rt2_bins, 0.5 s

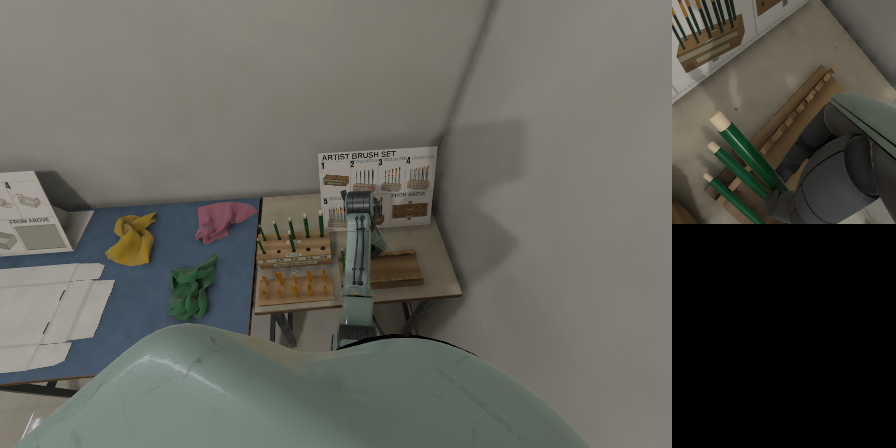R 493 294 852, -38 23 -90, 71 -55 -44, 2, tips 19 40 148, 22 69 149, 8 54 79, -14 51 70. Base. Head 40 54. Camera 87 47 1677, 45 37 -81, 64 -77 0

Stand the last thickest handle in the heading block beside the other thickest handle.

0 113 155 176 173 73 108 254 128 129 128 128 128 128 128 128 126 128 128 127 128 128 128 128 128
